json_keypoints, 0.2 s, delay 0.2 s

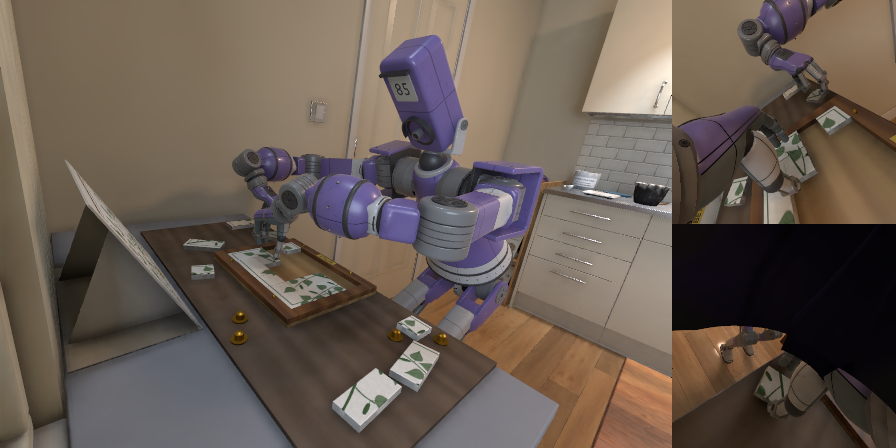R 447 -315 43, 0 0 -100, -56 83 0, 56, tips 15 11 124, 24 82 125, 6 83 125, -10 40 66. L 544 -115 69, 2 -18 -98, -14 97 -18, 57, tips 15 -10 125, 24 -82 125, 6 -82 125, -10 -41 61. Base. Camera 838 597 383, -54 -79 -30, -84 54 11
{"right": {"points": [447.7, -314.6, 163.4, 468.8, -346.0, 43.3, 426.1, -283.3, 43.4], "thumb": [14.8, 11.4, 124.3], "index": [23.7, 81.9, 125.2], "middle": [6.2, 82.6, 124.9], "ring": [-10.0, 40.1, 65.6]}, "left": {"points": [541.0, -92.6, 186.4, 538.1, -77.3, 61.4, 549.1, -151.9, 75.6], "thumb": [14.9, -10.2, 124.7], "index": [23.8, -82.0, 125.1], "middle": [5.9, -82.0, 125.1], "ring": [-10.2, -40.6, 61.1]}, "base": [0.0, 0.0, 0.000]}

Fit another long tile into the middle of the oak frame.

{"right": {"points": [448.0, -314.4, 163.6, 469.1, -346.0, 43.6, 426.3, -283.1, 43.6], "thumb": [14.9, 11.2, 124.3], "index": [23.7, 81.5, 125.2], "ring": [-10.0, 40.5, 64.9]}, "left": {"points": [547.5, -4.2, 203.2, 542.7, 15.3, 78.9, 555.2, -59.1, 90.1], "thumb": [14.9, -11.2, 124.7], "index": [23.8, -82.5, 125.1], "middle": [5.9, -82.3, 125.1], "ring": [-9.9, -40.2, 66.0]}, "base": [-0.2, 0.1, 0.000]}
